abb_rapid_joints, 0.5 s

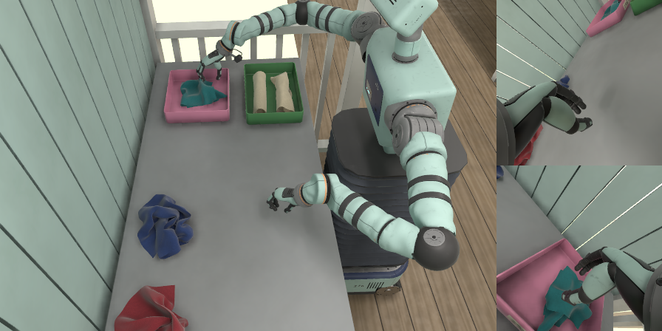R joints 60 66 -48 92 76 -66 54, 618 -302 146, 8 1 -100, 99 10 8, 42, tips 13 11 105, 18 64 105, 3 66 106. L joints 15 90 -26 138 59 -50 58, 389 271 103, 8 -4 -100, -90 42 -9, 18, tips 13 -24 104, 18 -54 105, 4 -55 105. Torso joints 238. Base. Camera 483 920 1067, 0 -65 -76, -100 2 -2
T_ROB_R: MoveAbsJ [60.0,66.4,-48.3,91.7,75.8,-66.0,54.0], vmax, fine, tool0;
T_ROB_R: g_MoveTo 41.7;
T_ROB_R: Set_thumb [12.7,10.7,104.8];
T_ROB_R: Set_index [17.7,64.5,105.2];
T_ROB_R: Set_middle [3.1,65.6,105.6];
T_ROB_L: MoveAbsJ [15.0,89.5,-26.2,138.0,59.3,-50.1,57.6], vmax, fine, tool0;
T_ROB_L: g_MoveTo 17.9;
T_ROB_L: Set_thumb [12.8,-24.2,104.4];
T_ROB_L: Set_index [18.0,-54.4,105.5];
T_ROB_L: Set_middle [3.5,-54.9,105.1];
Set_torso [238.1];
Set_base [0.0,0.0,0.0];

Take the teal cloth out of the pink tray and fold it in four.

T_ROB_R: MoveAbsJ [59.3,62.2,-50.9,91.8,66.1,-76.8,80.1], vmax, fine, tool0;
T_ROB_R: g_MoveTo 21.5;
T_ROB_R: Set_thumb [12.7,20.0,104.9];
T_ROB_R: Set_index [17.6,56.4,105.2];
T_ROB_R: Set_middle [3.2,55.9,105.7];
T_ROB_L: g_MoveTo 18.0;
T_ROB_L: Set_thumb [12.8,-24.3,104.4];
T_ROB_L: Set_index [18.0,-54.3,105.4];
T_ROB_L: Set_middle [3.5,-55.2,105.1];
Set_base [0.1,-0.1,0.0];
